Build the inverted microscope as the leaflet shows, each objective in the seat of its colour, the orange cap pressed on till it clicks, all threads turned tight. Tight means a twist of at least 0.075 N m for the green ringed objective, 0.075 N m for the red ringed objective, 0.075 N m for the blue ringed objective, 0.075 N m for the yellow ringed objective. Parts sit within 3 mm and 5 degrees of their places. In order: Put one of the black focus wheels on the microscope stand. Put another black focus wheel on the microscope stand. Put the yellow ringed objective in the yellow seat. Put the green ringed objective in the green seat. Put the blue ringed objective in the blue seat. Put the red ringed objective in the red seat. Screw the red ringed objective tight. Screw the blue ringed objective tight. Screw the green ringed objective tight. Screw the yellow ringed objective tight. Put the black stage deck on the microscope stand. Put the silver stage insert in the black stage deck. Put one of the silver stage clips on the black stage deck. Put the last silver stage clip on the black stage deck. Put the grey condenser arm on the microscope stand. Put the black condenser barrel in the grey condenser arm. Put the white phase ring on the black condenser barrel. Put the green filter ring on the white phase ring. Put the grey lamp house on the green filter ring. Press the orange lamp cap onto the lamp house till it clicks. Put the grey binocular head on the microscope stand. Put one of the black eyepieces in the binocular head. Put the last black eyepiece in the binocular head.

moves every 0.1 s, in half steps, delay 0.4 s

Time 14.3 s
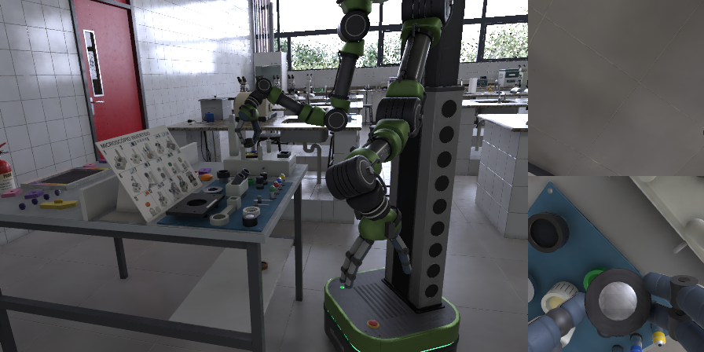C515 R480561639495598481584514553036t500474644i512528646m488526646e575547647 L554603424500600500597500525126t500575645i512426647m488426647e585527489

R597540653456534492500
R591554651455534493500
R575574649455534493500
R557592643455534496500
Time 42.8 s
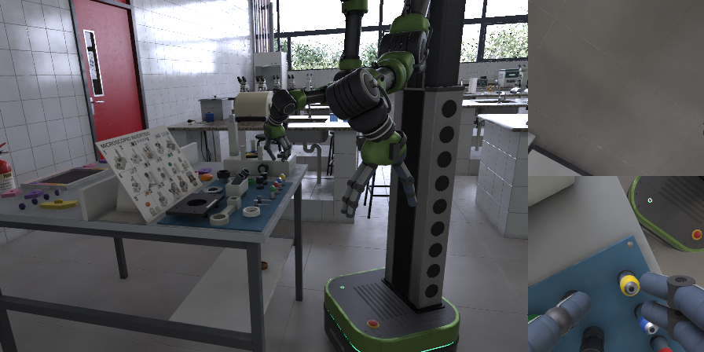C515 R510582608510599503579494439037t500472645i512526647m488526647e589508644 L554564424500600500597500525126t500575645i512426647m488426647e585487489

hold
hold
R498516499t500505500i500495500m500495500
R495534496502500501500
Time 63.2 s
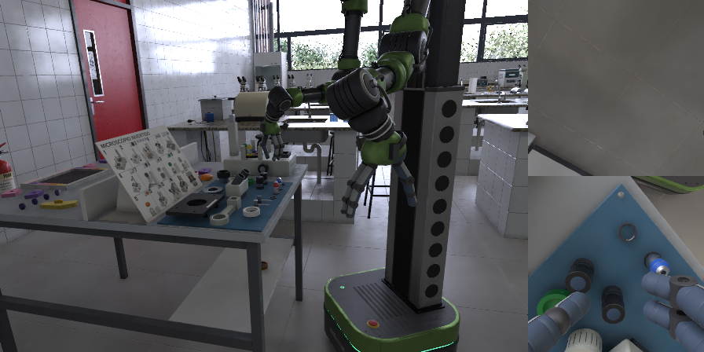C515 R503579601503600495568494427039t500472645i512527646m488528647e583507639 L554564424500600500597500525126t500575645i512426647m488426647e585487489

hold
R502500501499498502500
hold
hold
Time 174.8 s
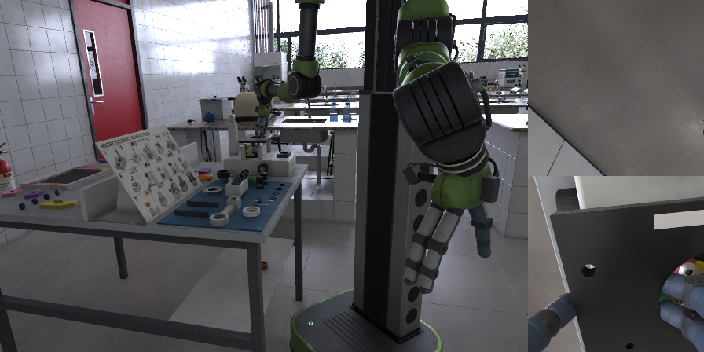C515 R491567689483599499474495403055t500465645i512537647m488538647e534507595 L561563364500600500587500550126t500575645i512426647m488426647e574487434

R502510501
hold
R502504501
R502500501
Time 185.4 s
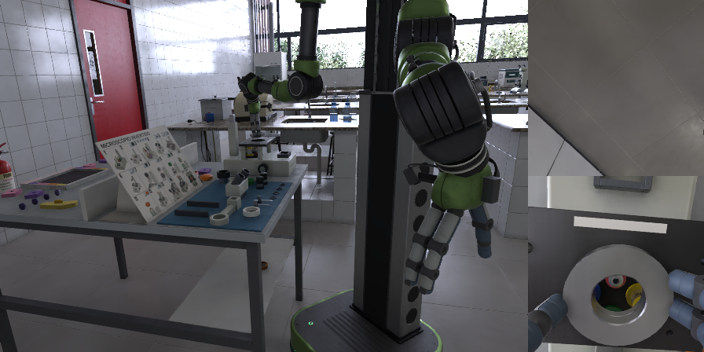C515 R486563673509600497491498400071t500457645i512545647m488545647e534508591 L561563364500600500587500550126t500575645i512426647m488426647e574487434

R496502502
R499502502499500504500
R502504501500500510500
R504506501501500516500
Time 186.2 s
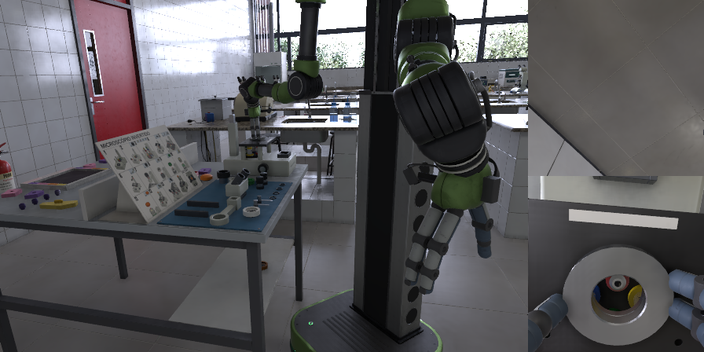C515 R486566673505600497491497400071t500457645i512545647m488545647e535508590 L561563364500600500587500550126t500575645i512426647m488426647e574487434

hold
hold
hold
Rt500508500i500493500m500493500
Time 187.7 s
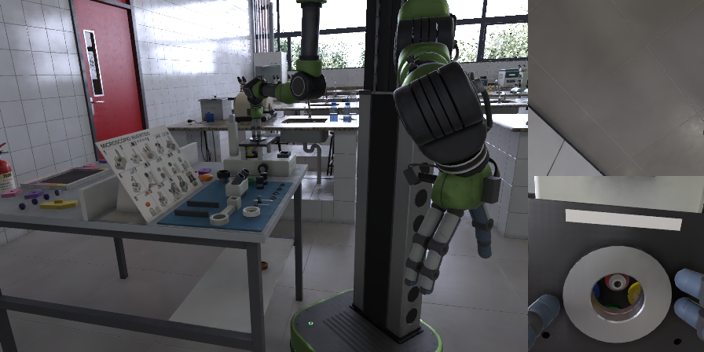C515 R486567673499600498491498400086t500448645i512551647m488551647e536508588 L561563364500600500587500550126t500575645i512426647m488426647e574487434

R502488501
R502482501
R502482501
hold
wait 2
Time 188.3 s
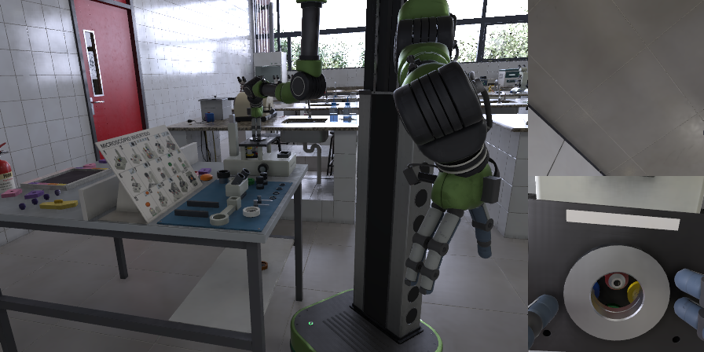C515 R486565673499600498491498400086t500448645i512551647m488551647e536508588 L561563364500600500587500550126t500575645i512426647m488426647e574487434

hold
R501492486t500509500i500492500m500492500
R501484466499502502500t500513500i500488500m500489500
R500474427497504500500t500513500i500488500m500489500
R498470393497506500500t500512500i500488500m500489500
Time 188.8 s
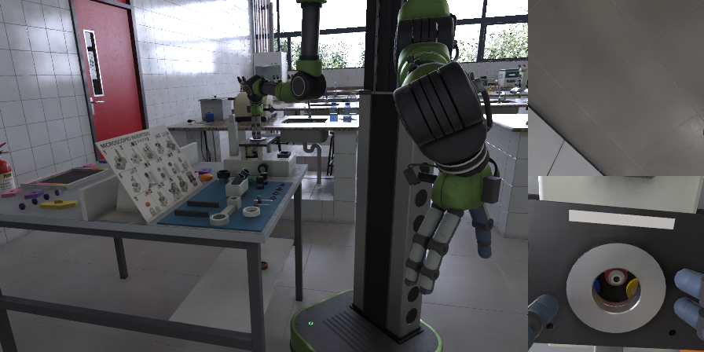C515 R486564673499600498491498400086t500448645i512551647m488551647e537508588 L561563364500600500587500550126t500575645i512426647m488426647e574487434

R498476360496506499500t500512500i500488500m500488500
R498486343494506501500t500512500i500488500m500488500
R500498334493506500500t500512500i500488500m500488500
R499508332493508500500t500502500i500498500m500498500
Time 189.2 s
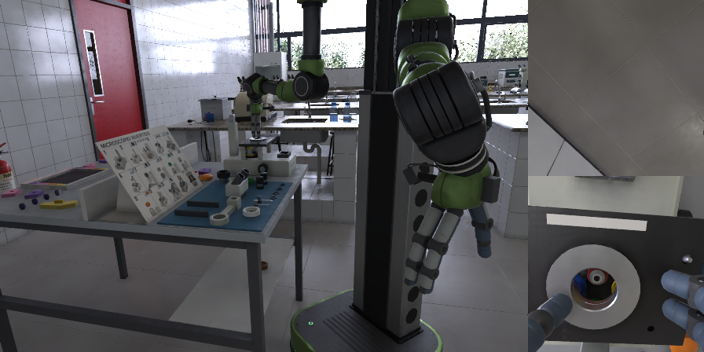C515 R486560663499600497489497401060t500462645i512539647m488540647e541508583 L561563364500600500587500550126t500575645i512426647m488426647e574487434

R498518333491508498500t500506499i500494499m500494499
R495526334491508498500t500501500i500499500m500498500
R492532334491508496500t500507499i500494499m500494499
R491540336491510496500t500501500i500497500m500497500
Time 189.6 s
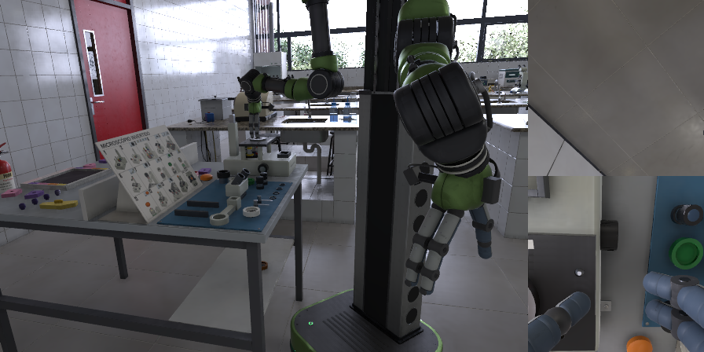C515 R485559637499600495486495401035t500474645i512526647m488527647e554506575 L561564363500600500587500550126t500575645i512426647m488426647e574487434

R493546337491510496500t500503499i500497499m500496499
R499552339490510497500t500508497i500493498m500493498
R506558339488508499500t500499500i500500501m500499500
R515562344488506503500t500497502i500501501
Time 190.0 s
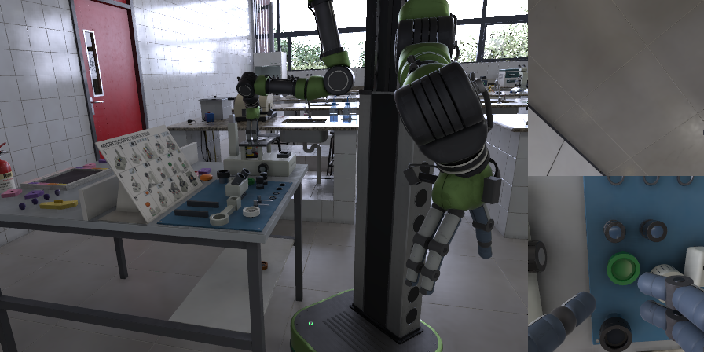C515 R483563609501600491481491402028t500478645i512523646m488523646e564504580 L561564364500600500587500550126t500575645i512426647m488426647e574487434

R523568347488506506500
R528572353488506509500t500497501
R529574369488506509500
R526570389488504509500
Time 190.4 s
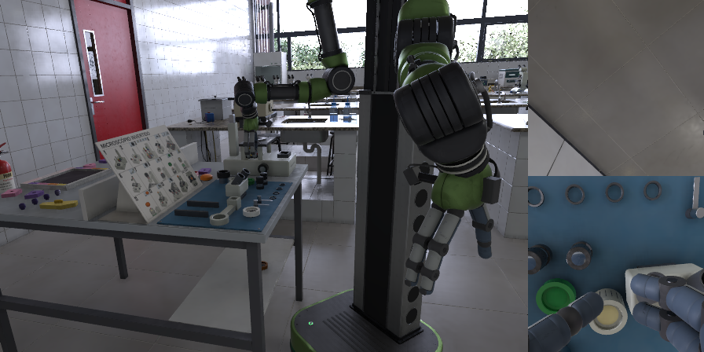C515 R483572583500599487477487404024t500479644i512521646m488520646e563504590 L561564364500600500587500550126t500575645i512426647m488426647e574487434

R519556422
R512540451492502504500
R504522475
hold
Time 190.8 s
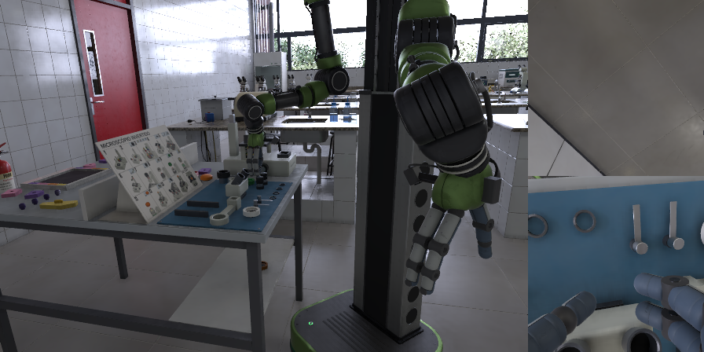C515 R487584561495598482475482405028t500477645i512522647m488521646e558505597 L561564364500600500587500550126t500575645i512426647m488426647e574487434

hold
R502500501500500500500
hold
hold
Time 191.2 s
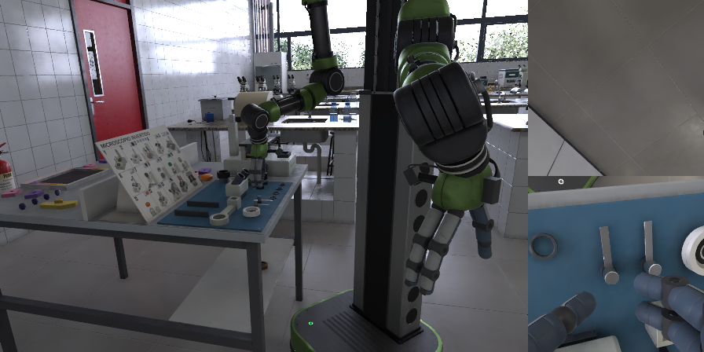C515 R488589554493598480474478406028t500477645i512522647m488521646e555506597 L561564364500600500587500550126t500575645i512426647m488426647e574487434

hold
hold
hold
R500498503
hold
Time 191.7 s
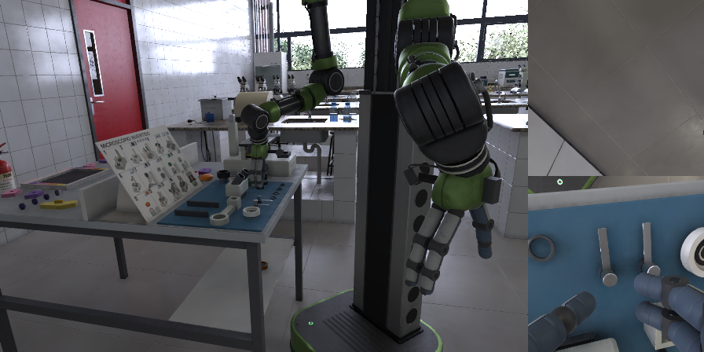C515 R488589554493598480474479406028t500476645i512522647m488521646e555506597 L561564364500600500587500550126t500575645i512426647m488426647e574487434

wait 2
R499518502t500504500i500496500m500497500
R499536502500498497500i500495500m500496500
R499550502t500505500m500496500
R500550503t500505500i500495500m500496500
R500542503t500505500i500495500m500496500
R500532503t500505500i500495500m500496500
R500520503t500505500i500495500m500496500
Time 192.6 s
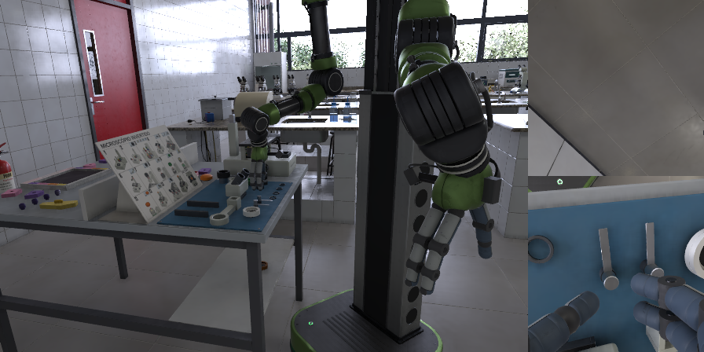C515 R488593554494598480475479406021t500480645i512518647m488518646e553506596 L561564364500600500587500550126t500575645i512426647m488426647e574487434

R500512503t500505500i500495500m500496500
Rt500505500i500495500m500496500
Rt500505500i500495500m500496500
Rt500501500i500499500m500499500
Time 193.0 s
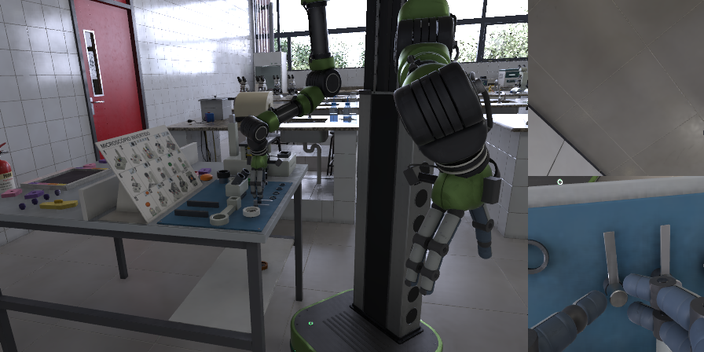C515 R488599554494598480475479406010t500486645i512513647m488514646e551506595 L561564364500600500587500550126t500575645i512426647m488426647e574487434

Rt500504498i500497498m500498499
Rt500507496i500494496m500495497
Rt500509495i500492496m500493497
R502496501
R502488501t500508497
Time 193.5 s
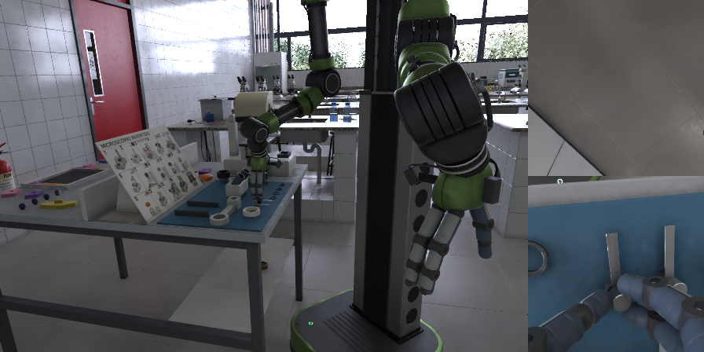C515 R488600554494598480475479406005t500489646i512510647m488512647e551506594 L561564364500600500587500550126t500575645i512426647m488426647e574487434

R500472510i500494498
R497450528500500497500m500493497
R493426555501500496500
R488408586502502491500
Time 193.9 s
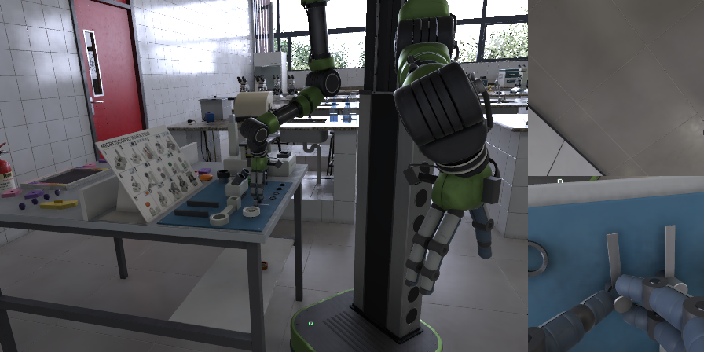C515 R488600554494598480475479406002t500491644i512508646m488511646e551506595 L561564364500600500587500550126t500575645i512426647m488426647e574487434

R483400612503502490500
R479402634504502491500
R479410647506502492500
R482418657
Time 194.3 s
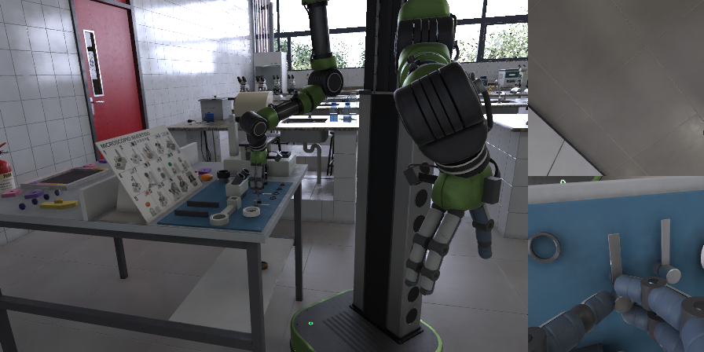C515 R487591559496598480474479406002t500491645i512508646m488511646e557505596 L561564364500600500587500550126t500575645i512426647m488426647e574487434

R487428663506500499500
R494436668505498504500
R498442672505498506500
R499448674504498508500
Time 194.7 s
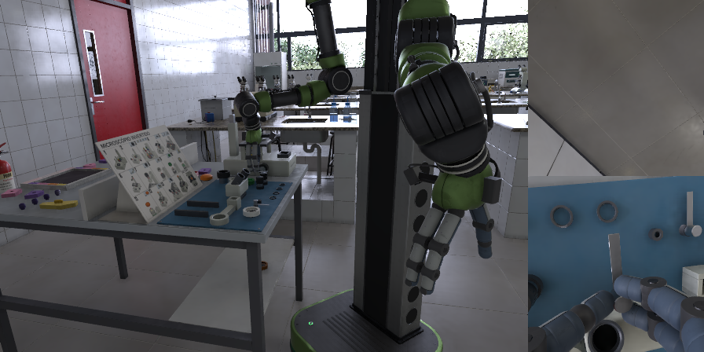C515 R484576580501598481472482406001t500491645i512508646m488511646e563504589 L561564364500600500587500550126t500575645i512426647m488426647e574487434

R498454676
R494460678504500505500
R492466680502500504500
R490470680
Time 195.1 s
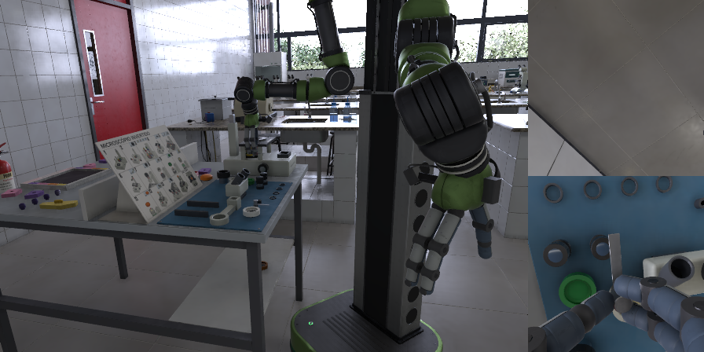C515 R483565606499598482473482405001t500491645i512508646m488511646e561505578 L561564364500600500587500550126t500575645i512426647m488426647e574487434

R491474681500500503500
R490478683
R490486683
R490496680502502501500i500496499
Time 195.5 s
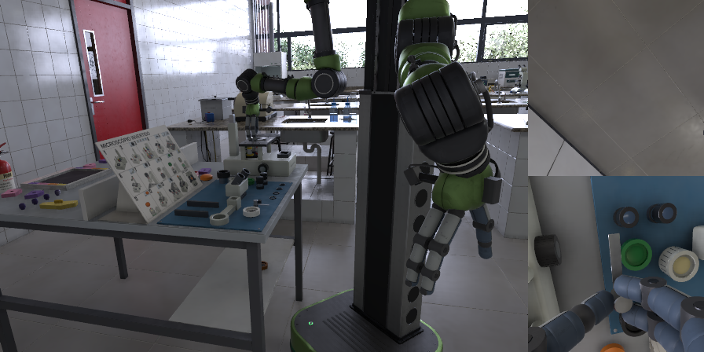C515 R482559634496598482474482405001t500491645i512508646m488511646e547507578 L561564364500600500587500550126t500575645i512426647m488426647e574487434

R491508671
R492520654
R496526622502500501500
R497526583
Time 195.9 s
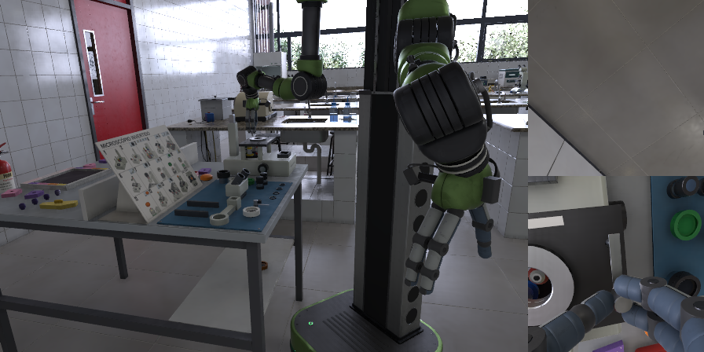C515 R480555663495598482474481405001t500491645i512508646m488511646e532507593 L561563364500600500587500550126t500575645i512426647m488426647e574487434

R498518549
R500510523
Rt500504498i500498499m500495498
hold
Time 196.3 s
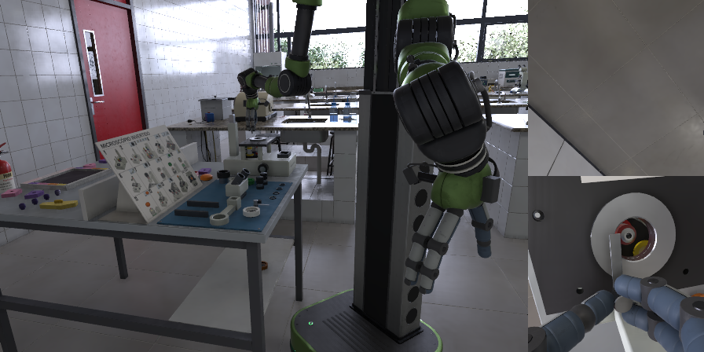C515 R480558687495598482473481406002t500491645i512508646m488511646e524504609 L561563364500600500587500550126t500575645i512426647m488426647e574487434

hold
Rt500505498
hold
hold
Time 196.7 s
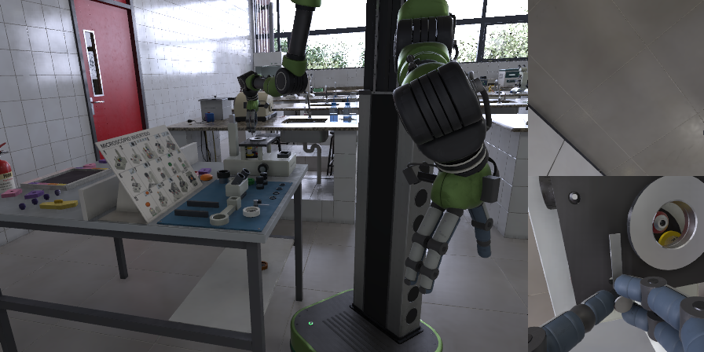C515 R479560691494598482474481405002t500490645i512508646m488511646e523503611 L561563364500600500587500550126t500575645i512426647m488426647e574487434

hold
R501500498
hold
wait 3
R502504501
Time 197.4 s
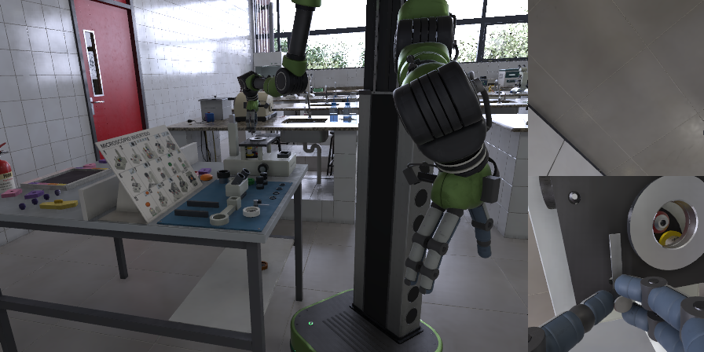C515 R479560691494598482473482405002t500490645i512508646m488511646e523503611 L561563364500600500587500550126t500575645i512426647m488426647e574487434

R503508502500498500500
R503512502500496500500
R504514501
R503514500500496500500
R503514500
R502512501
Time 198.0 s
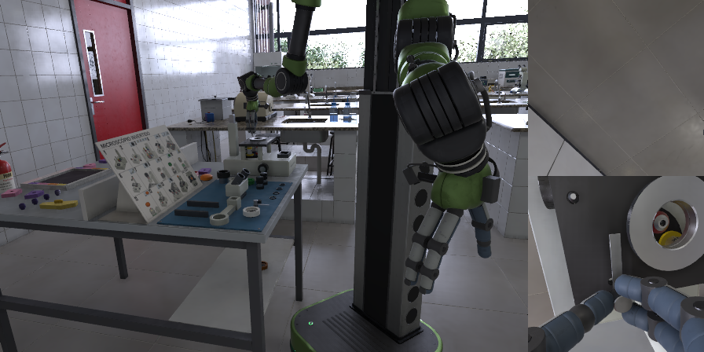C515 R479561691495598482474482405002t500490645i512508646m488511646e523503611 L561563364500600500587500550126t500575645i512426647m488426647e574487434

R502512501
R502510501
R502510501
R502510501
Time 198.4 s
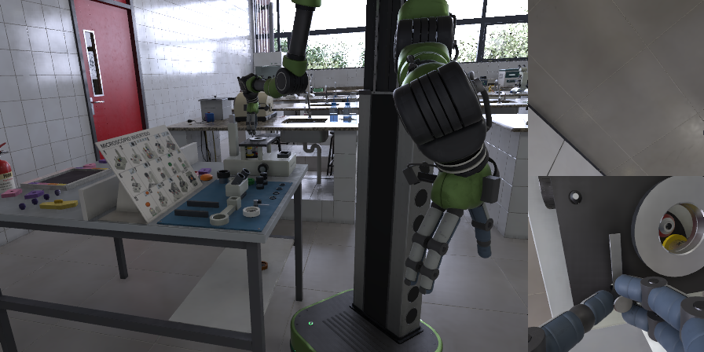C515 R480564691495598482476482405002t500490645i512508646m488511646e523503610 L561563364500600500587500550126t500575645i512426647m488426647e574487434

R502510501
R502510501
hold
hold
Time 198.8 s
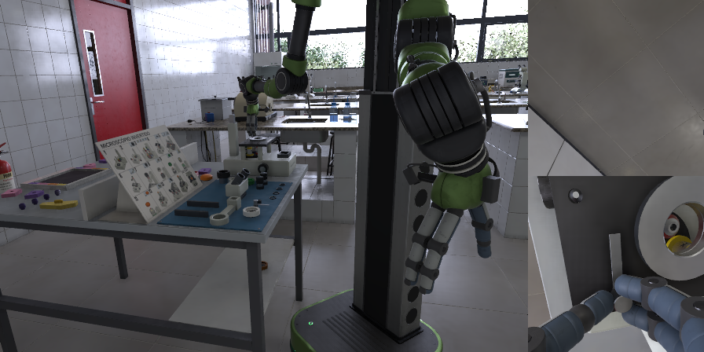C515 R480565691495598482476482405002t500490645i512508646m488511646e523503610 L561563364500600500587500550126t500575645i512426647m488426647e574487434

hold
Rt500503499m500495498
Rt500501500i500499500m500498500
Rt500499500i500501500m500501500
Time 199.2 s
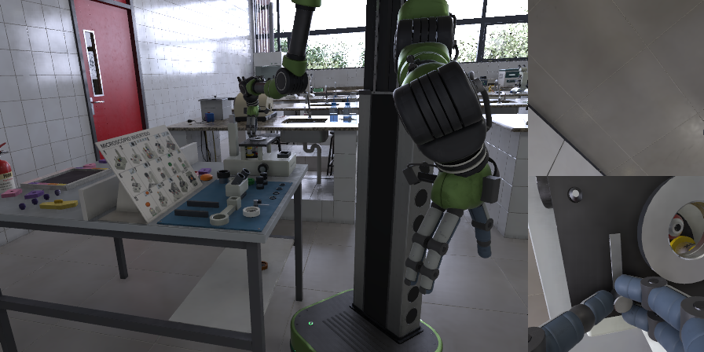C515 R480567691495598482476482405002t500490644i512508646m488511646e523503611 L561563364500600500587500550126t500575645i512426647m488426647e574487434

Rt500498500i500502500m500502500
Rt500496500i500504500m500503500
Rt500495500i500505500m500504500
Rt500492501i500509500m500506500
Rt500491502i500508500
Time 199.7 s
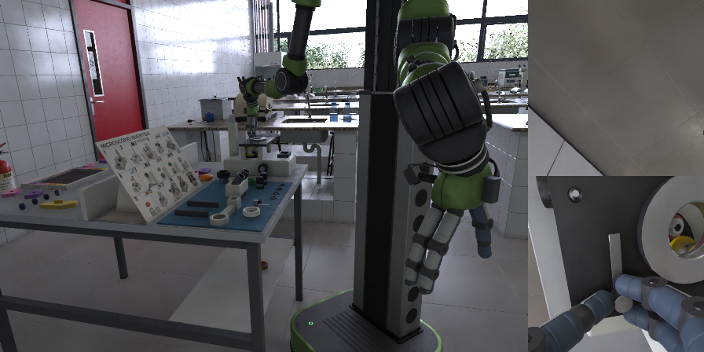C515 R480567691495598482476482405004t500490644i512509646m488513646e523503611 L561563364500600500587500550126t500575645i512426647m488426647e574487434

Rt500490502i500505500m500502500
Rt500491502m500499500
Rt500491502
Rt500492502i500499500m500499500
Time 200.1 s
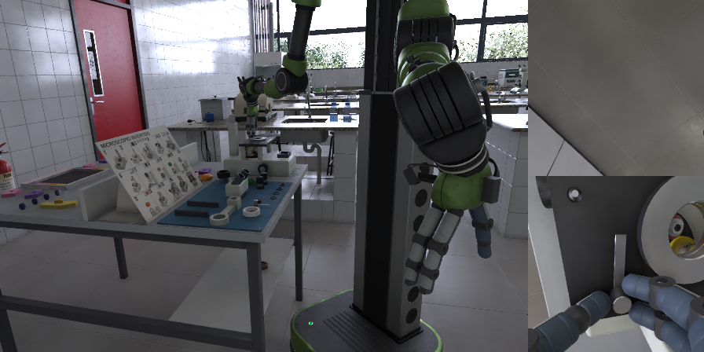C515 R479567691495598482476482405014t500486644i512516646m488518646e523503611 L561563364500600500587500550126t500575645i512426647m488426647e574487434

hold
Rt500493502
hold
Rt500493502
Rt500493503
R502506501499508502500t500501501i500496500m500496500
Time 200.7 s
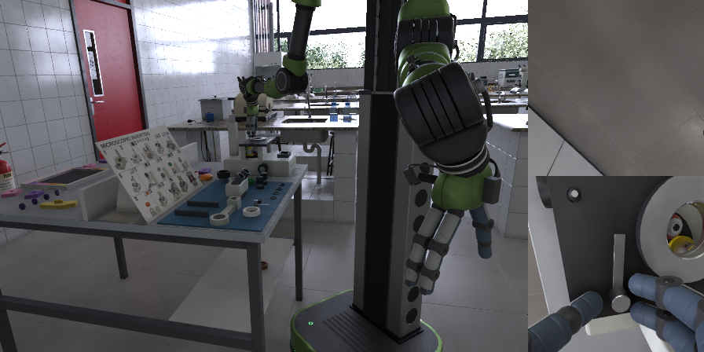C515 R479566690495598483476482405019t500481645i512517646m488517646e523503611 L561564364500600500587500550126t500575645i512426647m488426647e574487434

R502506501497522500500t500503501
R502508501497528500500t500504500i500496500m500496500
Rt500504500i500496500m500495500
Rt500504500i500496500
Rt500503501i500496500m500495500
Rt500498501i500496500m500495500
Rt500499500i500499500m500499500
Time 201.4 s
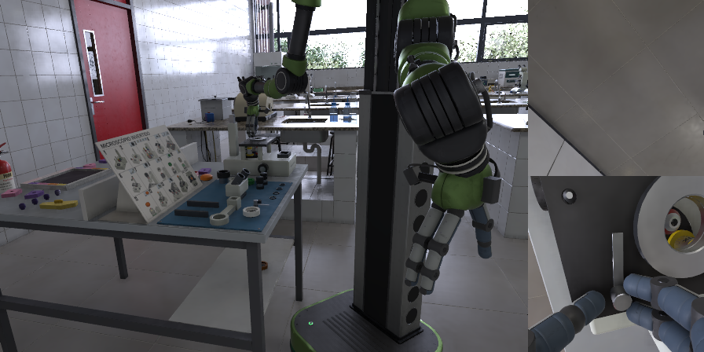C515 R479566691493598483466481408012t500485645i512514646m488514646e523503611 L561563364500600500587500550126t500575645i512426647m488426647e574487434

Rt500502499i500497499m500498499
Rt500507497i500496497m500496497
Rt500508497i500494497m500494497
R500502500
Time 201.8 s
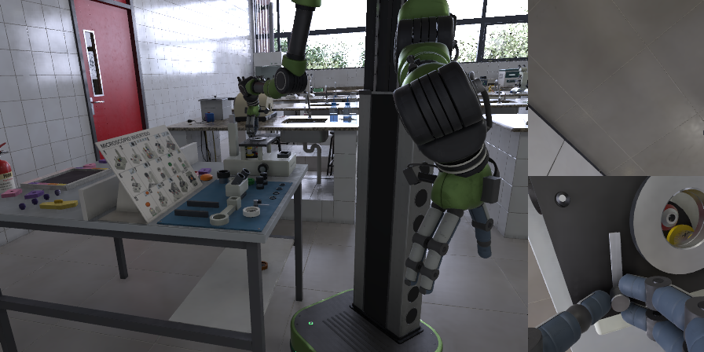C515 R479566691492598483464481409006t500487645i512510647m488510647e522503611 L561563364500600500587500550126t500575645i512426647m488426647e574487434

R500500500497498500500i500494498
R500498500497486500500
R500500500500474500500
R500500500500476500500
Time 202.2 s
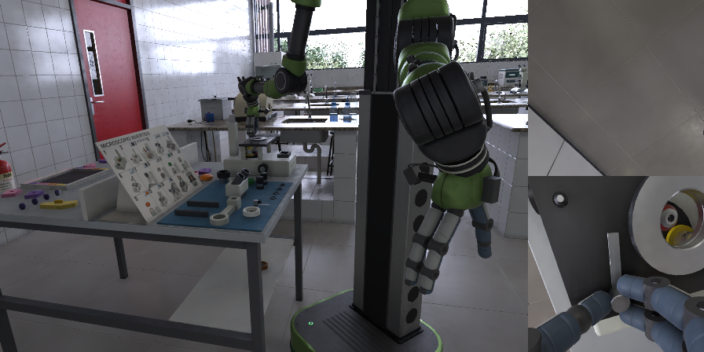C515 R479567691493598483464481409003t500489644i512509646m488509646e522503611 L561563364500600500587500550126t500575645i512426647m488426647e574487434

R502502501
hold
hold
hold
